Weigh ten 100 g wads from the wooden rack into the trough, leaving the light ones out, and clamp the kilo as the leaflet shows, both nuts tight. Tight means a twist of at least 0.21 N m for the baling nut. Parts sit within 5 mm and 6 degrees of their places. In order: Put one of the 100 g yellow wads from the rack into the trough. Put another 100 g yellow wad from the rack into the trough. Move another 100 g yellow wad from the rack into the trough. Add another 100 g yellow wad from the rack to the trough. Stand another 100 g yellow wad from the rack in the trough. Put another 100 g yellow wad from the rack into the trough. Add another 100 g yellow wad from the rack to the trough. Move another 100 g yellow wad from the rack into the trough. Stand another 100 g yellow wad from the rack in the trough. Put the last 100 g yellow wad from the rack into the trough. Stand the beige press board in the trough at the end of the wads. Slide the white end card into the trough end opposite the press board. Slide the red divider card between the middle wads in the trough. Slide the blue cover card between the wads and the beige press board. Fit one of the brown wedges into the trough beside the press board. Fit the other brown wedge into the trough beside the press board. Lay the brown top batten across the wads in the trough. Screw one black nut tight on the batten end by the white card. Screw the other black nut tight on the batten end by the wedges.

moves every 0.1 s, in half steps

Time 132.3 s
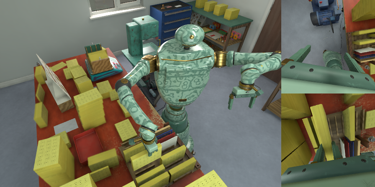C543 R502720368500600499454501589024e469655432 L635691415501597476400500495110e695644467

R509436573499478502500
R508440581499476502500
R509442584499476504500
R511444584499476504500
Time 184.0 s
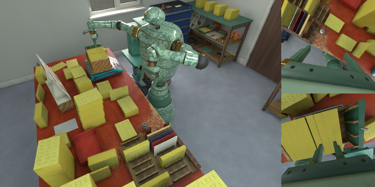C543 R372714673498600500461499592033e441672693 L506690481482597484431500573110e584644468

R554492406498508506500e514508509
R555498403496508505500e509508505
R555500403497508503500e505500504
R557500403497508503500e496494499
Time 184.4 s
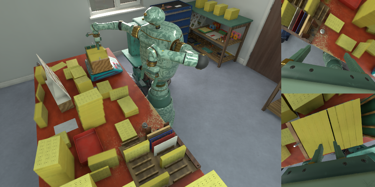C543 R384712650492600500467497594033e444673695 L506690481482597484431500573110e584644468

R557498403496508505500e491494495
R556498405496506505500
R555498403494506504500
R555498403495508502500
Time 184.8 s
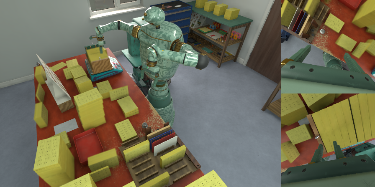C543 R395712629487599498473498596033e440670692 L506690481482597483431500573110e584644468

R557498403497508503500
R556498405496508505500
R556498405496508505500
R556498405496506505500
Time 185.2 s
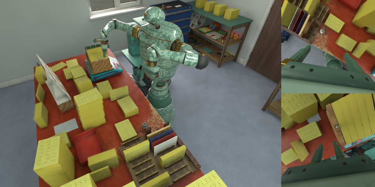C543 R405711611483598498478498598033e430663683 L506691481482597483431500573110e584644468

R554500404498506506500
R554498404496508505500e443456408 Le500502500
R556498405496508505500
R555496407496508505500
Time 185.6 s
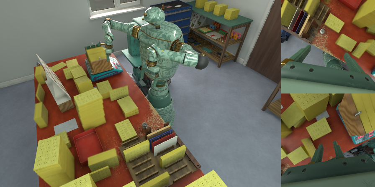C543 R418711588477597498484499599033e417655664 L506691481482597483431500573110e584644468

R553498413496506505500
R533500446e487464428
R513500481e498482476
R503500499e501496496
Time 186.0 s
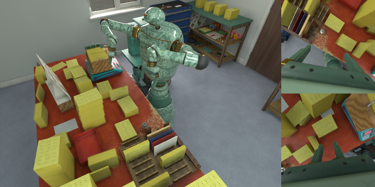C543 R423710578475597497487500599033e413648648 L506690480482597484431500573110e584644468

R501500503e500502500
R502500501500500500500
hold
hold
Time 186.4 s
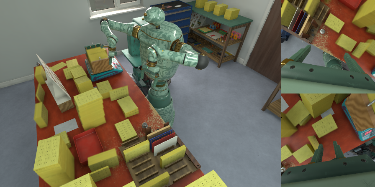C543 R423711578475597497487500599033e413648648 L506691481482597484431500573110e584644468

hold
hold
R499500502
hold
R501498503
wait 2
R500500500
B500500501
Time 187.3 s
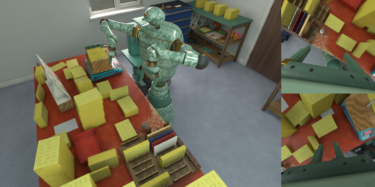C543 R423711579475597497487500599033e413648648 L506691481482597484431500573110e584644468

B502502504
B505504508
B507506511
B509508515
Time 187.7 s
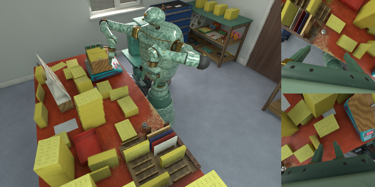C543 R423711575475597496485500599033e412648643 L507690479483597483430500572110e587644467

B512511520
B514513524
B516514527
B518516531
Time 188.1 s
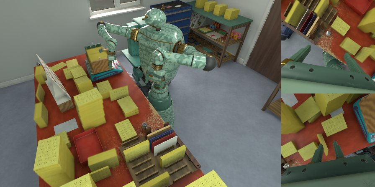C543 R425711558476597494478500597033e408648626 L516690468484597482425500566110e595644462

B520518534
B522520537
B523522539
B525523542
